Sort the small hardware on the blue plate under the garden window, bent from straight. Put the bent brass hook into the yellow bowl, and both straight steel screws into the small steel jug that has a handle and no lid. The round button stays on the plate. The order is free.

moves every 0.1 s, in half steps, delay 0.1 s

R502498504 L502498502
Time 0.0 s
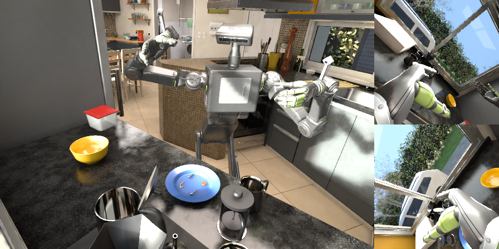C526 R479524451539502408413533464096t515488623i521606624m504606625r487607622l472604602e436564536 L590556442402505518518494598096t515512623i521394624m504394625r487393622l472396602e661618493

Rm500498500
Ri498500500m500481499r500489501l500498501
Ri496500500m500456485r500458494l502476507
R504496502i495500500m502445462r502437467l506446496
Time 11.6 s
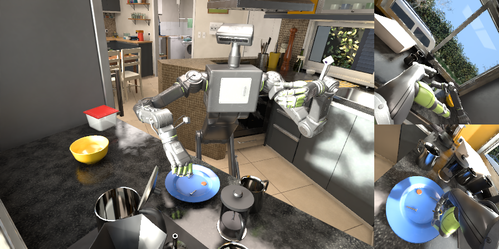C526 R501632411498600503564504424000t518538606i520553607m507545565r489542557l478541552e455602492 L590557441402505518518494598096t515512623i521394624m504394625r487393622l472396602e661618493

R470468514498500502500
R454458520496500504500
R436450526496500504500
R422450532496500504500
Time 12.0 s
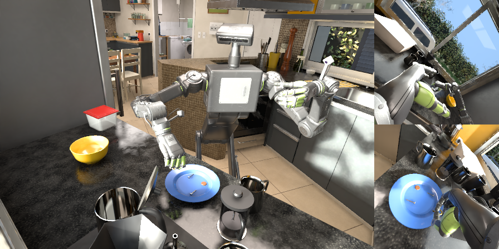C526 R493625414496600501564503423000t518538606i520553607m507545565r489542557l478541552e451599496 L590557441402505518518494598096t515512623i521394624m504394625r487393622l472396602e661618493

R416458534496500506500
R412468536496500506500
R410478536494500506500t500503499i500496498
R408486536494500506500
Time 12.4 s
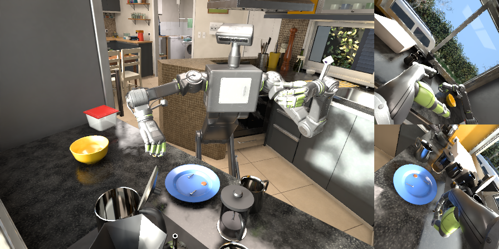C526 R474617421492600497564503423000t518538606i520552607m507545565r489542557l478541552e443593506 L590556442402505518518494598096t515512623i521394624m504394625r487393622l472396602e661618493

R408492538494502506500
R408496538494502506500
R408498538494500506500
R408498538494500506500
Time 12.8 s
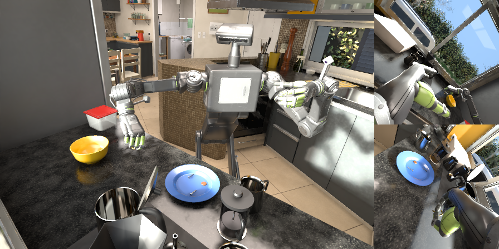C526 R453616429488599492563502423000t518537606i519552607m507545565r489542557l478541552e437584520 L590556442402505518518494598096t515512623i521394624m504394625r487393622l472396602e661618493

R408496538494500506500
R408496538494500506500
R408498538494500506500e498468536
R408500538494502508500
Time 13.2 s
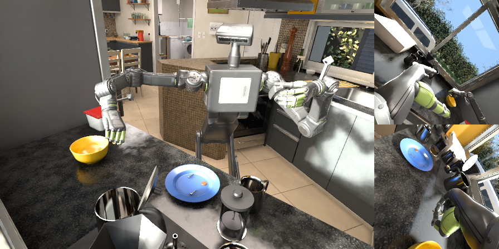C526 R432616437483598488563501423000t518537606i519552607m507545565r489542557l478541552e435573532 L590557442402505518518494598096t515512623i521394624m504394625r487393622l472396602e661618493

R408500536494502508500
R408502538494500506500
R410510538494500506500
R416524534494500508500
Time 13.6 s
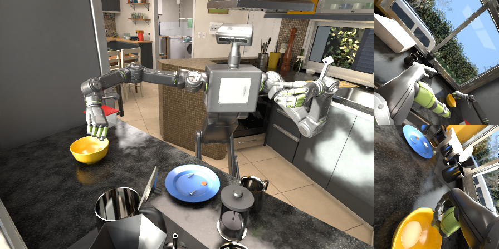C526 R411617444478596483563500422000t518537606i519552607m507545565r489542557l478541552e435569537 L590556442402506518518494598096t515512623i521394624m504394625r487393622l472396602e661618493

R442552526494500508500
R470574516494500506500
R488576508
R498566504
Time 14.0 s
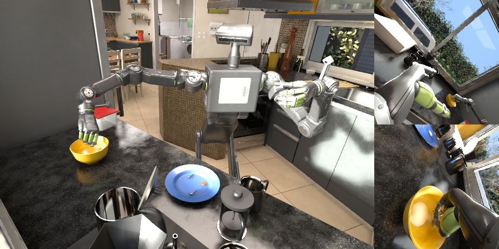C526 R400629449474594479563500422000t518537606i519552607m507545565r489542557l478541552e435570538 L590556442402506518518494598096t515512623i521394624m504394625r487393622l472396602e661618493

R504548502
R504528502
R502510502
hold
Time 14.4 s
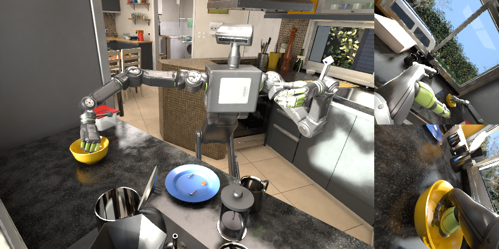C526 R400639449474594479563500422000t518537606i519552607m507545565r489542557l478541552e434573536 L590557441402505518518494598096t515512623i521394624m504394625r487393622l472396602e661618493

hold
Rt500503499i500498498
R502498502t500501500i500499500
Rt500499500i500501500
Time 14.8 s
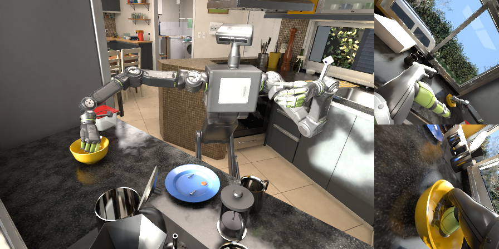C526 R400639449474594479563500422000t518538606i519552607m507545565r489542557l478541552e434573536 L590557442402505518518494598096t515512623i521394624m504394625r487393622l472396602e661618493

Rt500496500i500503500
Rt500494500i499505500
Ri499509500m500498503r500499504l500498502
Rm500498505l501498503
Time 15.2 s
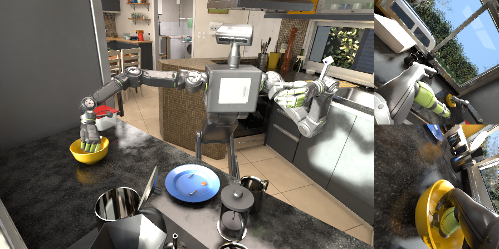C526 R400639449474594479563500422002t518533606i519556607m507545565r489542557l478541552e434573535 L590557442402505518518494598096t515512623i521394624m504394625r487393622l472396602e661618493

Rm500500506l500499502
R502494502i500502501m500501506r500500502l500500502
R502484502r500500502l500500502
R502470502
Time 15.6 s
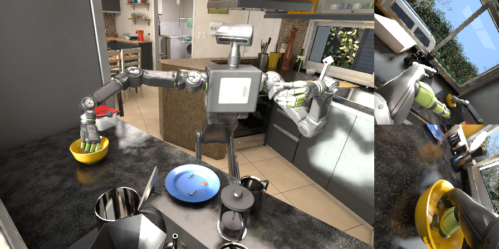C526 R400639449474594479563500422006t518532606i518562608m507544572r490541562l478540556e434573535 L590557442402505518518494598096t515512623i521394624m504394625r487393622l472396602e661618493

R502446502m500500501r500500502l501500502
R504424502502496500500r500500502
R520414496504492498500r500500502l501500502
R542418490508488494500r500500502
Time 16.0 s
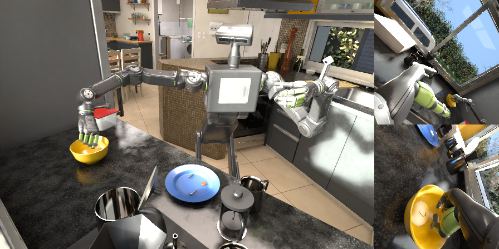C526 R400626449474594480564501423006t518532606i518562608m507544574r490541564l479539558e434571537 L590556442402505518518494598096t515512623i521394624m504394625r487393622l472396602e661618493

R570442484510486494500
R592468478508488494500r500499501l500500501
R602484476508488496500
R606492476508488496500
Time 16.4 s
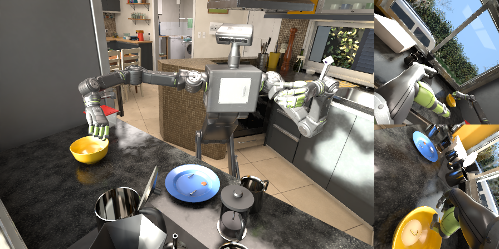C526 R417616444480597483571503430006t518532606i518562608m507544574r490540566l479539559e435571536 L590557441402505518518494598096t515512623i521394624m504394625r487393622l472396602e661618493

R606496476508488494500
R606496476508488494500
R604496476506488494500
R604498476506488494500
